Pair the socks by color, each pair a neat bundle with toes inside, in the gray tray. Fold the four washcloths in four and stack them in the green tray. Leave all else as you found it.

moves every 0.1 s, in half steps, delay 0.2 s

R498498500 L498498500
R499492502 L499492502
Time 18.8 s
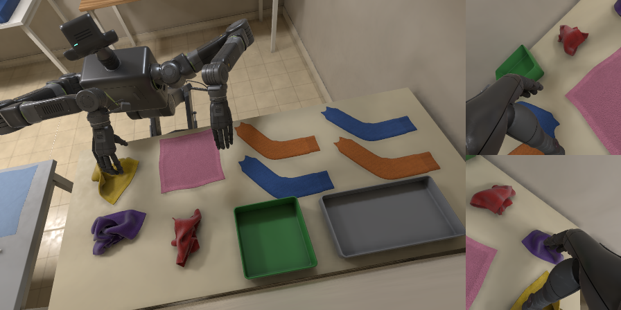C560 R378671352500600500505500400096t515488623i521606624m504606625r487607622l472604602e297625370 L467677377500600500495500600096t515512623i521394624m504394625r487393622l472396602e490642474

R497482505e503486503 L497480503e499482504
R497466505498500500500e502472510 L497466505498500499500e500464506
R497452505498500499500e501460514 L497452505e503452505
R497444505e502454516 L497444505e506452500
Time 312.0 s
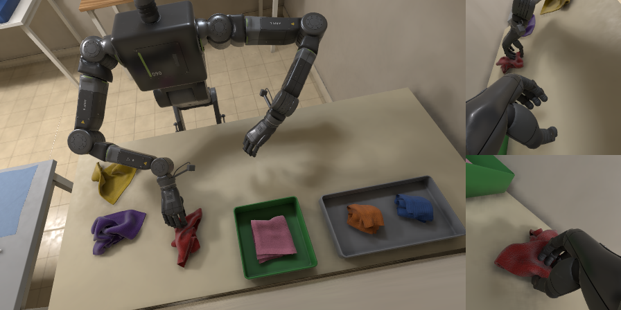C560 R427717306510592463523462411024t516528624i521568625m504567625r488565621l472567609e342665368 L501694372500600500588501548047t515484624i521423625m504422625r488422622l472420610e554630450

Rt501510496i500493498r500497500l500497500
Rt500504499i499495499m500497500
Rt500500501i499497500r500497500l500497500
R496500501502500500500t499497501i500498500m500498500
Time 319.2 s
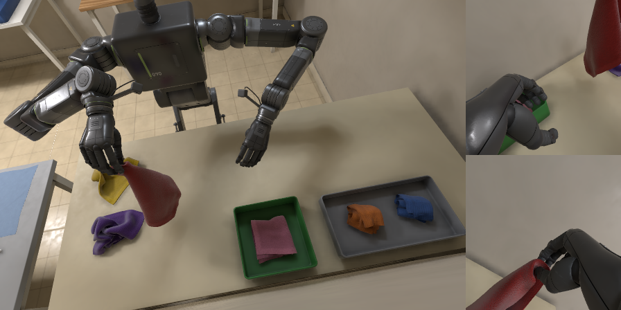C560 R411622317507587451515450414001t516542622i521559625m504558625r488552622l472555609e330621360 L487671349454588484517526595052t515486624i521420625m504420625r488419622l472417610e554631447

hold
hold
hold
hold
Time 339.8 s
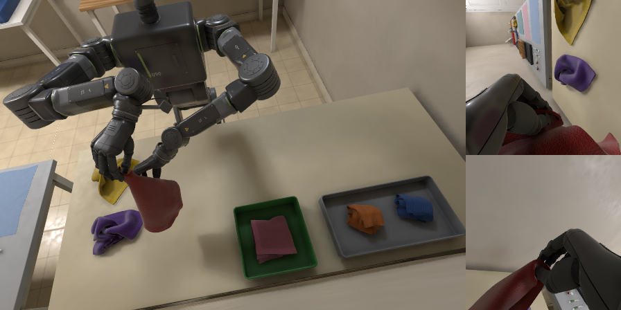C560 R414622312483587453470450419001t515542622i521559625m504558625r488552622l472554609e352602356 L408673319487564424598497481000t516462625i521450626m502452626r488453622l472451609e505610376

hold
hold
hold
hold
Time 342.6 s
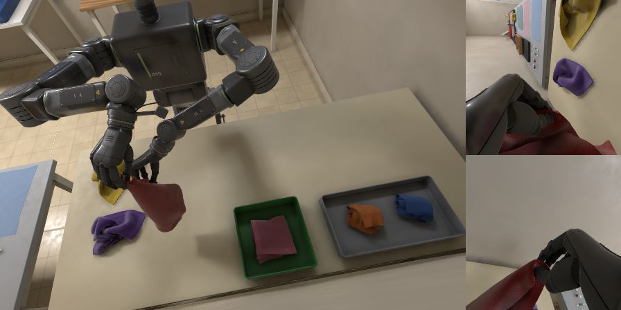C560 R415626307489591461477459412001t515542622i521559625m504558625r488552622l472554609e348601357 L408670324492571430599499488000t516462625i521450626m502452625r488453622l472451609e503604377

R503518481516486496500 L499482529515490501500
R503518481516486496500 L500480527515490501500
R504518483514486497500t504525488 L500482525515490501500
R504522484514486499500 L502480524515492501500
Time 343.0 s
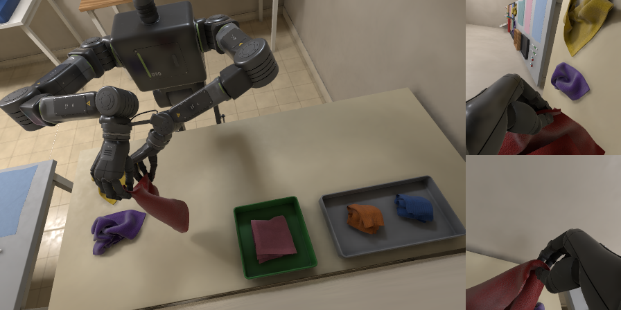C560 R417630303494595470485469406001t515542622i521559625m503557625r488552622l472554609e346604357 L408667330497578438600500495000t516461625i521450626m502452625r488453622l472451609e503599378

R505526486515486501500 L504478524515492501500
R505528488516486500500 L505474521515490501500
R507530488516486500500m501491496 L505472521515490501500e495466514
R507534488516486500500 L506470523515490501500e496464516
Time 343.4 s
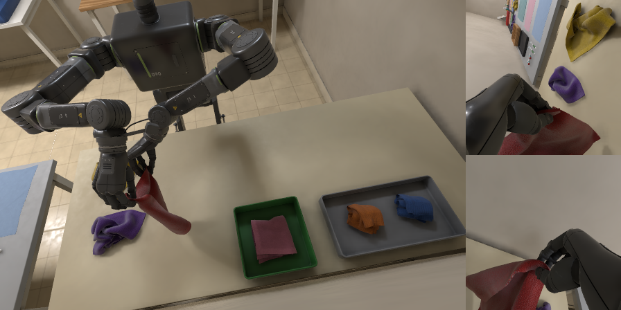C560 R417634299498598478493478403001t515542622i521559625m503557625r488552622l472554609e345608356 L408664334500583445600501501000t516461625i521450626m502452625r488453622l472451609e502593380

R507536488516484500500 L506468525515490501500
R505534488515486501500 L508468523515490501500
R506534490515486501500 L507470521515490501500
R506530492514488499500 L509474518515492501500
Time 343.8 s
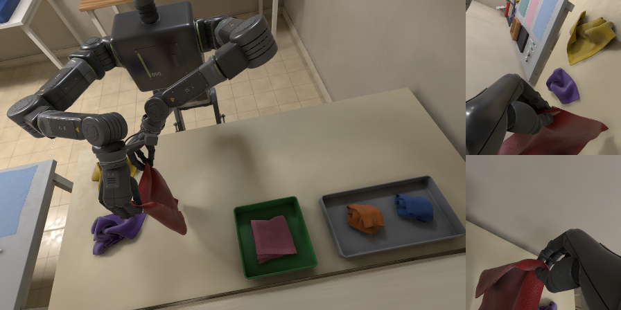C560 R419642297499600491504491400001t516542622i521559625m504557625r488552622l472554609e346611355 L410659339503589455600501509000t516461625i521450626m502452625r488453622l472451609e502587383

R504528493512490499500 L508474517513492501500
R504522493508492500500 L505478513508494500500
R503516495506492500500i499482493 L503484514506496500500
R501508498 L500490510504498499500
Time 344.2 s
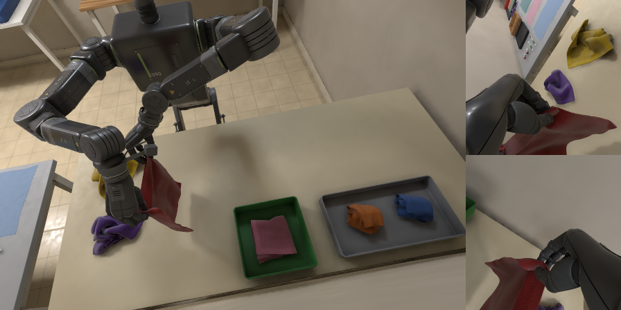C560 R420648295500600500512500401001t516541622i521559625m504557625r488552622l472554609e347615355 L411654342505593463599500514000t516461625i521450626m502452625r488453622l472451609e503584385

R500500500502498500500t503526487
R500496500500500500500m501491497r500499500
hold
Rt503527487l500499500
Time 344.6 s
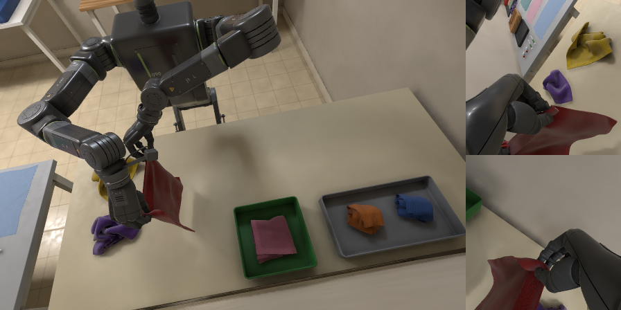C560 R420652294499600505517505402002t516541623i520559625m504556625r488552622l472554609e348616354 L412652344506594467599499517000t516461625i521450626m502452626r487452623l472451609e504583385

R500496500
hold
Ri499482493
hold
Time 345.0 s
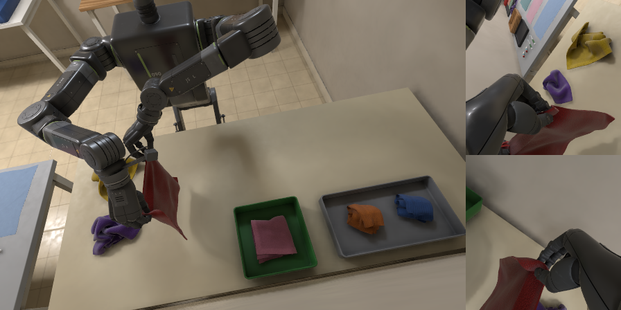C560 R420652294499600505517505402002t516540623i520559625m504555625r488551622l472554609e348616354 L412652344506594467599499517000t516461625i521450626m502452626r487452623l472451609e504583385

hold
Rt504528486r500499500
hold
hold
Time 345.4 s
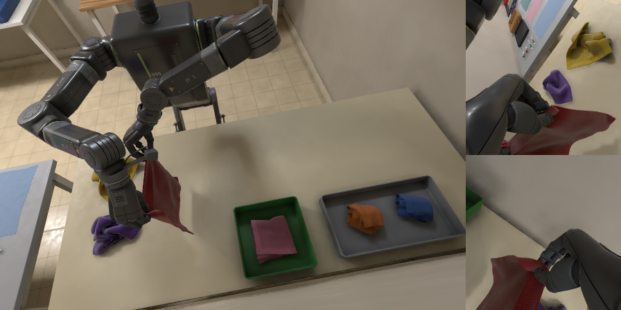C560 R420652294499600505517505402002t515540623i519559625m504555625r488551622l472553609e348616354 L412652344506594467599499517000t516461625i521450626m502452626r487452623l472451609e504583385

hold
hold
hold
hold
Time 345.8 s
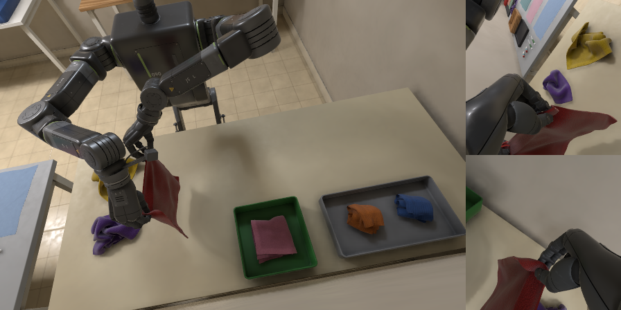C560 R420652294499600505517505402002t515540623i519559625m504555625r488551622l472553609e348616354 L412652344506594467599499517000t516461625i521450626m502452626r487452623l472451609e504583385

hold
hold
hold
hold
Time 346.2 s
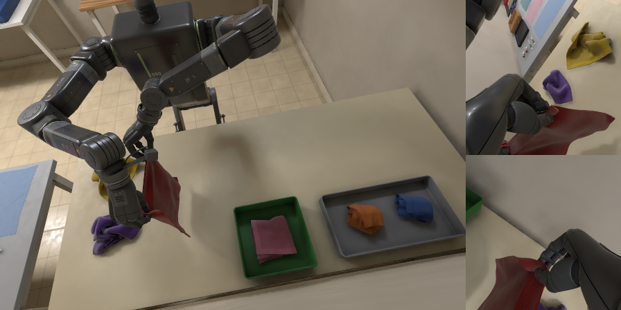C560 R420652294499600505517505402002t515540623i519559625m504555625r488551622l472553609e348616354 L412652344506594467599499517000t516461625i521450626m502452626r487452623l472451609e504583385

hold
hold
hold
hold
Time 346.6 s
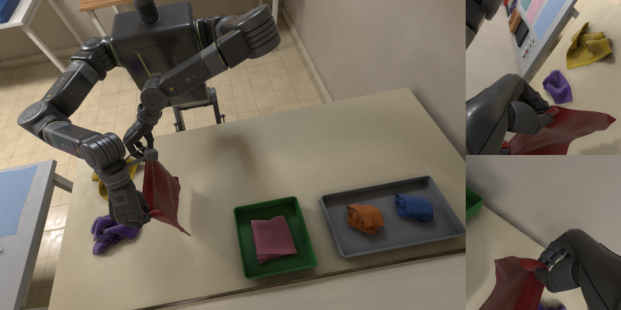C560 R420652294499600505517505402002t515540623i519559625m504555625r488551622l472553609e348616354 L412652344506594467599499517000t516461625i521450626m502452626r487452623l472451609e504583385

hold
hold
hold
hold
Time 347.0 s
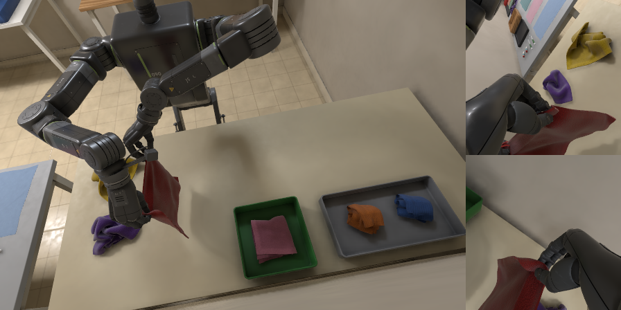C560 R420652294499600505517505402002t515540623i519559625m504555625r488551622l472553609e348616354 L412652344506594467599499517000t516461625i521450626m502452626r487452623l472451609e504583385

hold
hold
hold
hold
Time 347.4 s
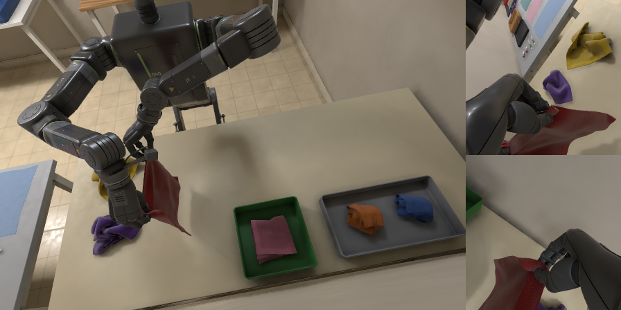C560 R420652294499600505517505402002t515540623i519559625m504555625r488551622l472553609e348616354 L412652344506594467599499517000t516461625i521450626m502452626r487452623l472451609e504583385

hold
hold
hold
hold
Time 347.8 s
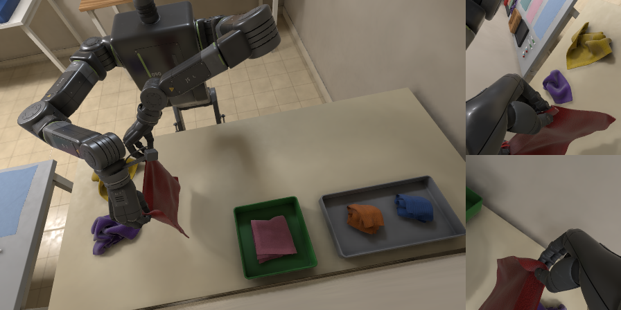C560 R420652294499600505517505402002t515540623i519559625m504555625r488551622l472553609e348616354 L412652344506594467599499517000t516461625i521450626m502452626r487452623l472451609e504583385

hold
R495500503500504500500 L496502509
R488502509502508500500 L489504513
R483506513502510501500 L483508516
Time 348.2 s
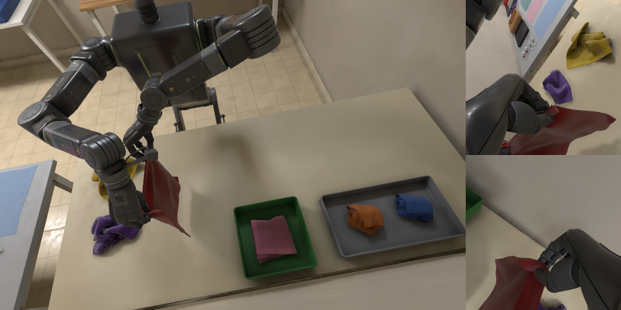C560 R420652294499600505517505402002t515540623i519559625m504555625r488551622l472553609e348616354 L412652344506594467599499517000t516461625i521450626m502452626r487452623l472451609e504583385

R479508515504512501500 L478510520498500500500
R477512516504514501500t504528486 L478514520e477488498
R478512518506514500500 L479514522e476490496
R482514519506516500500l501499500 L483516523e482496494
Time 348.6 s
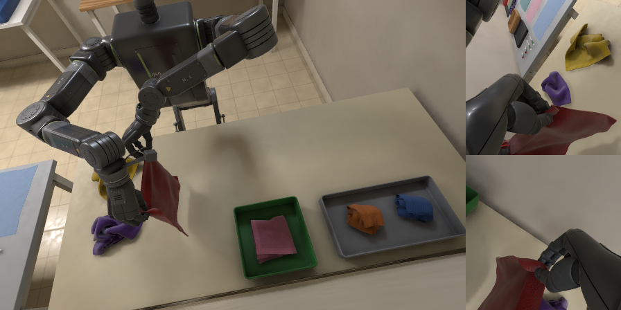C560 R418654297499600508511508401002t515540623i519558625m504555625r488550622l472553609e346617355 L409653346506594467599499517000t516461625i521450626m502452626r487452623l472451609e501583385

R486514520506516500500 L487518522499500502500e488502495
R495518520 L495520522
R500518518502504501500m500491495 L501520522
R507520519 L509522520
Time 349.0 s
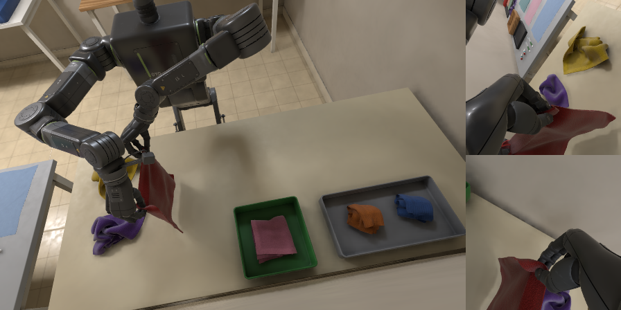C560 R414657300500599512501512401001t515540623i519558625m504555625r488550622l473553609e344618355 L406657350506594466599500517000t516461625i521450626m502452626r487452622l472451609e498581384

R513524517i501482493 L515526519
R518528516m501491496 L518528516
R524528513 L522528515
R530528511 L530530513
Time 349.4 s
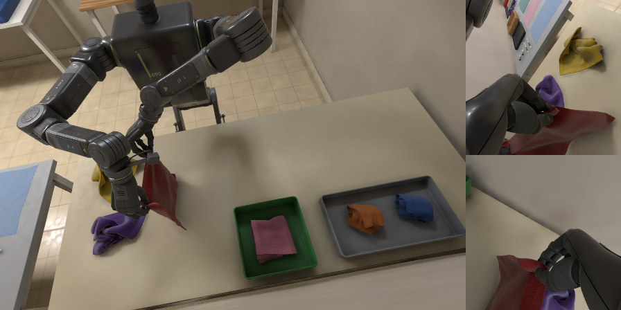C560 R415661304500599514499514401001t515540623i519558625m503555625r488550622l473552609e344621355 L407662353505594466599500517000t516461625i521450626m502452626r487452622l472451609e499584383

R538532511t504529486 L538532511
R546534511 L546534511
R550534510 L550534512
R550536510i500481492 L550534512e544526512
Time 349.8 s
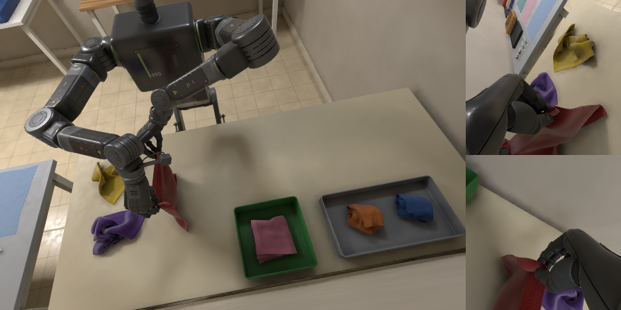C560 R421668306500599514499514401001t515540623i519558625m504555625r488550622l473552609e348624354 L412668355505594466599500517000t516461625i521450626m502452626r487452622l472451609e504589383

R550536510 L548536513e542526512
R548536511 L548538513
R548540509 L548540511
R548544509e548518501 L550544510
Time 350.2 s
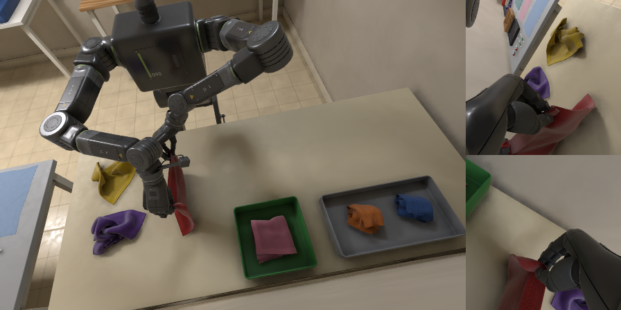C560 R431675308500599514499514401001t514540623i518558625m504555626r488550622l473552609e356628353 L422676357505594466599501517000t516460625i521450626m502452626r487452622l472451609e513594385

R550544510e550518502 L550544510
R548542509e549518504 L548542511
R544538510 L544538510
R535530508 L535532510
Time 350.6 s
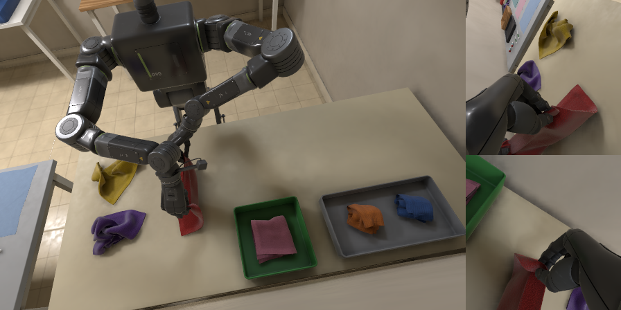C560 R441684309499599514499514401001t514540623i518558625m504555626r488550622l473552609e366632354 L433685359505594466599501517000t516460625i521450626m502452626r487452622l472451609e522602388

R526524506 L527524508
R513514503 L514514505
hold
hold
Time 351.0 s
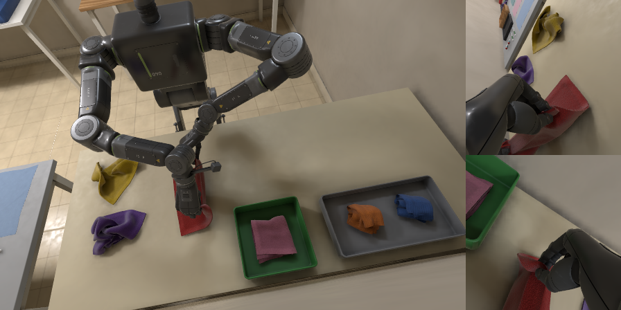C560 R449692311499599514499514401001t514540623i518558625m504555626r488550622l473552609e373635355 L441692360505594466599501517000t516460625i521450626m502452626r487452622l472451609e529608392

hold
R498496500
hold
hold
